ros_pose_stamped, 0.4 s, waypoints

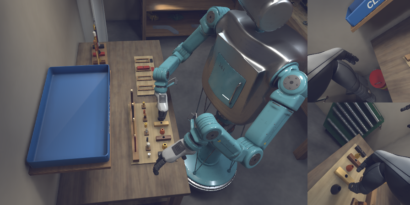R 395 -92 89, 9 -5 -99, 32 95 -2, 23, tips 15 20 124, 15 73 125, 6 43 74. L 537 247 293, 0 0 -100, -100 0 0, 96, tips 15 12 123, 21 -106 124, 4 -106 125. Base. Camera 782 552 1104, -30 -56 -77, -90 43 4
right_pose: {position: {x: 0.3945, y: -0.0923, z: 0.0893}, orientation: {x: 0.161, y: 0.986, z: -0.016, w: 0.049}}
right_gripper: {position: 0.0230}
right_thumb: {thumb_x: 0.0152, thumb_y: 0.0202, thumb_z: 0.1244}
right_index: {index_x: 0.0152, index_y: 0.0733, index_z: 0.1253}
right_middle: {middle_x: 0.0064, middle_y: 0.0431, middle_z: 0.0742}
left_pose: {position: {x: 0.5367, y: 0.2468, z: 0.2934}, orientation: {x: -0.707, y: 0.707, z: 0.002, w: 0.000}}
left_gripper: {position: 0.0960}
left_thumb: {thumb_x: 0.0152, thumb_y: 0.0120, thumb_z: 0.1231}
left_index: {index_x: 0.0212, index_y: -0.1057, index_z: 0.1242}
left_middle: {middle_x: 0.0041, middle_y: -0.1062, middle_z: 0.1253}
base: {forward: 0.0000, left: 0.0000, turn_left: 0.000}

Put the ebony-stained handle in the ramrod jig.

right_pose: {position: {x: 0.4298, y: 0.0570, z: 0.0866}, orientation: {x: 0.161, y: 0.986, z: -0.011, w: 0.052}}
right_thumb: {thumb_x: 0.0152, thumb_y: 0.0199, thumb_z: 0.1248}
right_index: {index_x: 0.0152, index_y: 0.0734, index_z: 0.1253}
right_middle: {middle_x: 0.0064, middle_y: 0.0432, middle_z: 0.0744}
left_pose: {position: {x: 0.5366, y: 0.2469, z: 0.2931}, orientation: {x: -0.707, y: 0.707, z: 0.002, w: 0.000}}
base: {forward: -0.0001, left: -0.0001, turn_left: 0.000}
